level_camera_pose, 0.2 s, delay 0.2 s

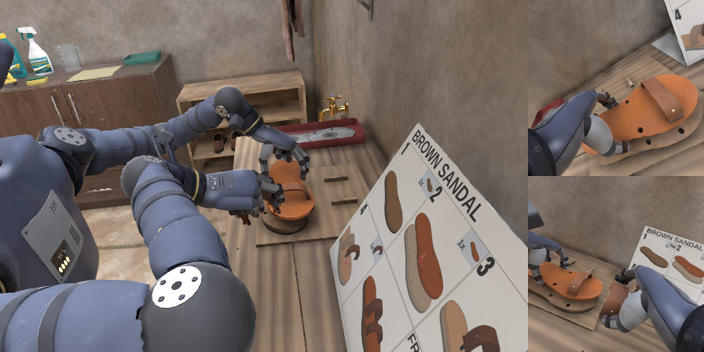R -62 396 579, 27 87 41, 95 -31 2, 61, tips 15 9 124, 24 85 125, 6 85 125, -10 43 55, -22 42 50. L -5 459 785, 2 99 -14, -100 2 -2, 71, tips 15 -6 124, 23 -92 126, 6 -93 125, -10 -42 56, -22 -42 51. Camera 518, -6 50 86, 99 12 0
R485599395527587541595469502061t500500500i500500500m500500500r500500500l500500500 L499615446502599486400502498071t500500500i500500500m500500500r500500500l500500500

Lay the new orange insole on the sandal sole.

R485599395528587541595469501046t504538492i499480497m500482496 L497615446500599486400500497056t502466494i499517500m500518498r500500501
